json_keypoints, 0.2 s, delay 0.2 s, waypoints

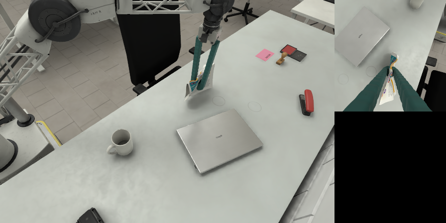R 562 938 841, 0 0 -100, -97 -22 0, 4. Camera 943 306 1535, -41 45 -79, 70 71 4
{"arm": {"points": [561.9, 938.8, 960.7, 573.5, 941.0, 840.7, 550.2, 935.7, 840.7]}}

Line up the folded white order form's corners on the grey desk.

{"arm": {"points": [555.1, 941.2, 972.9, 566.9, 947.4, 852.9, 543.6, 934.0, 853.0]}}
